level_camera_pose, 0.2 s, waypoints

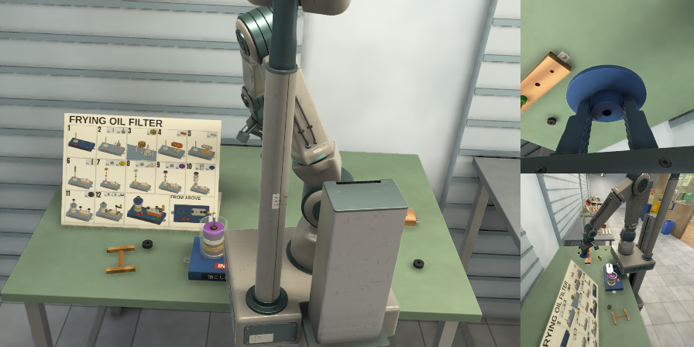R 76 838 1430, 25 92 31, -78 0 62, 30. Base. Camera 1060, 2 54 84, 100 -4 0
R519710607525592531422500562030 B500500500

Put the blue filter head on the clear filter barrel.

R518709602529591529427501569026
